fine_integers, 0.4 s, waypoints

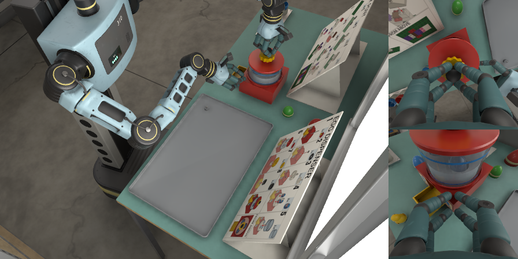R 497 152 71, 64 43 -63, 56 -83 0, 4, tips 19 -10 131, 19 10 131, -19 9 131, -19 -9 131. L 582 206 195, 0 0 -100, -59 -81 0, 3, tips 19 10 130, 19 -10 130, -19 -8 130, -19 8 130. Base. Camera 704 -698 1061, -25 49 -83, 94 34 -7
49708,15162,7072,-25217,-7656,-11936,427,1852,-1013,13120,1857,1034,13118,-1857,949,13107,-1857,-949,13108,58206,20642,19511,-29850,9734,-33,301,1915,957,13027,1857,-964,13050,-1857,-774,13032,-1857,844,12974,0,0,0

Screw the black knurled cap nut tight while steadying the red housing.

49716,15190,6651,-25326,-7701,-11810,1139,1744,-1335,13212,1857,1324,13185,-1857,1022,13166,-1857,-1022,13168,58191,20597,19596,-21079,23319,-25,0,1841,715,12931,1857,-284,12761,-1857,-174,12756,-1857,387,12745,-91,-40,1
